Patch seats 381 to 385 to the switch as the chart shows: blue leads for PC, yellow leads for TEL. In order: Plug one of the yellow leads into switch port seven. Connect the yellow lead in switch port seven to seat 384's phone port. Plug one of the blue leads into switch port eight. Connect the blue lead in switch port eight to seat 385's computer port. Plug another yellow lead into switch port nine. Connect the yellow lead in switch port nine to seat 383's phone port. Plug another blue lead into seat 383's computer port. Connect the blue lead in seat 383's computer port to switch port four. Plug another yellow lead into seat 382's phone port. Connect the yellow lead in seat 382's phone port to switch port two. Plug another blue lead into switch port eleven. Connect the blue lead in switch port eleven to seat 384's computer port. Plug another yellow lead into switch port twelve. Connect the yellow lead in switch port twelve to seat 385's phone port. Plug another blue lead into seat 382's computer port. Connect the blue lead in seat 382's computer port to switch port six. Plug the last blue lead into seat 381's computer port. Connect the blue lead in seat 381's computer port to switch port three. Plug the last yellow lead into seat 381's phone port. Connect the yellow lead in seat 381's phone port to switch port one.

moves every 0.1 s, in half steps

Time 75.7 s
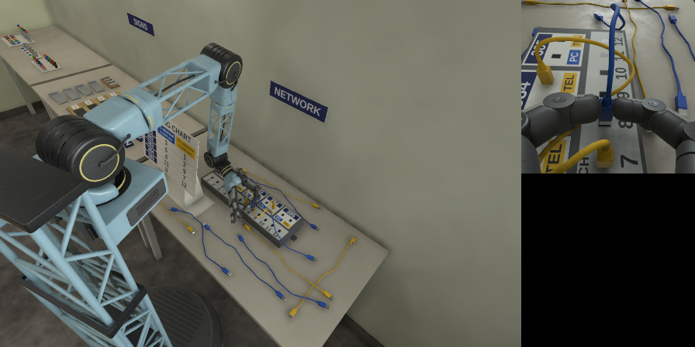C543 R509741453564540435429500430008t500482657i530595676m500513659r470605672e476599481

R504508498
R504508498
R501508498
R499508497500498500500
hold
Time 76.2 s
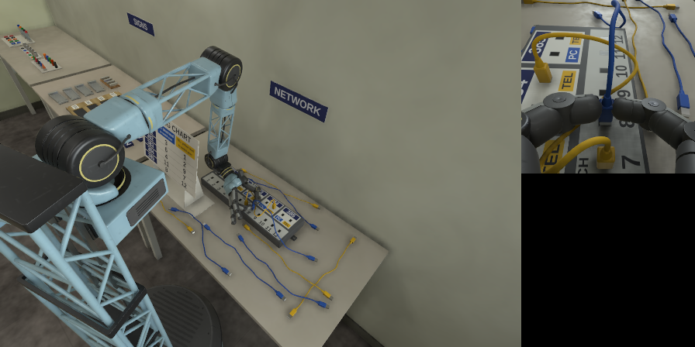C543 R510743453564540434429499430008t500482657i530595676m500513659r470605672e476601482

R501504498
hold
hold
R501506498
R501512498
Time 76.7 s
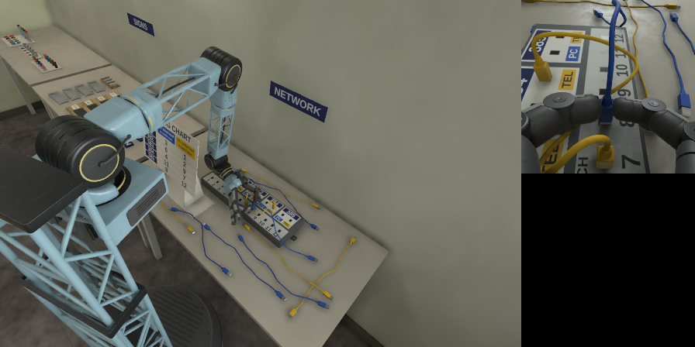C543 R510744453564540435429499430008t500482657i530595676m500513659r470605672e475602482

R502518497
R502520497500500500500
R502518497
R502516497t500516491r500502498
hold
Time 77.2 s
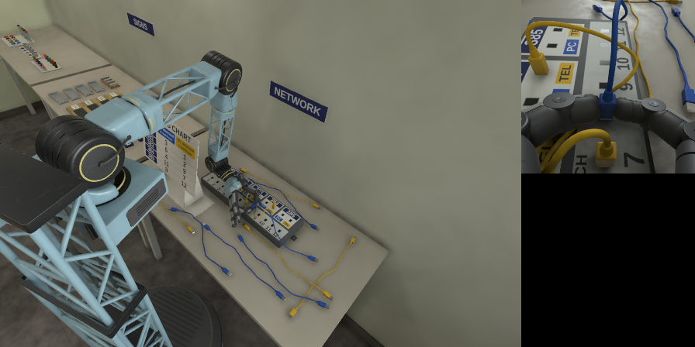C543 R510747453564540434429500430008t500482657i530595676m500513659r470605672e476605482

hold
hold
hold
R498504499
R497500501
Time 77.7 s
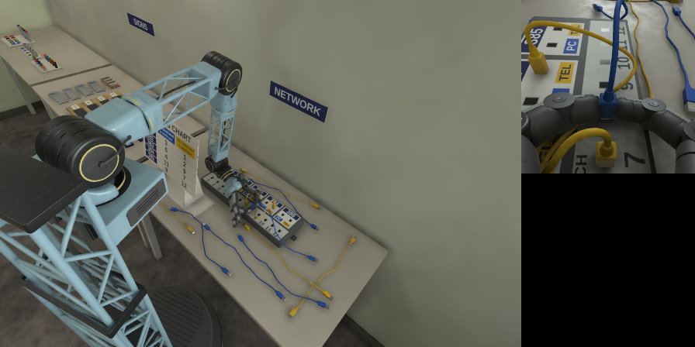C543 R510747453564540435429500430008t500482657i530595676m500513659r470601674e476605482

R497498501
R496496502
R497496501
hold
hold
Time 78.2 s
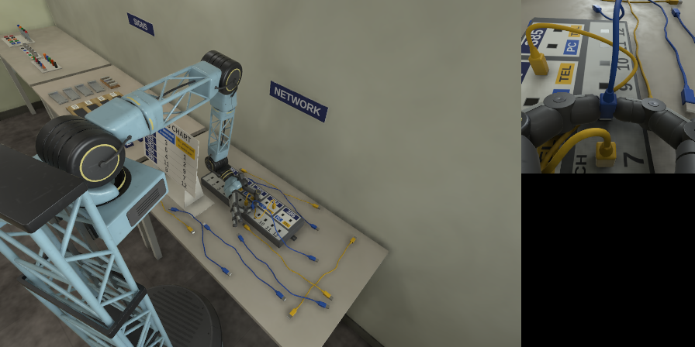C543 R510747453564540434429500430008t500482657i530595676m500513659r470601674e475605482

hold
R497502501r500509494
R497504501t500511494i500507496m500483490
R497504501t500503498i500520489m500496497r500516489
R497500501t500497501i500522487m500505501r500521484
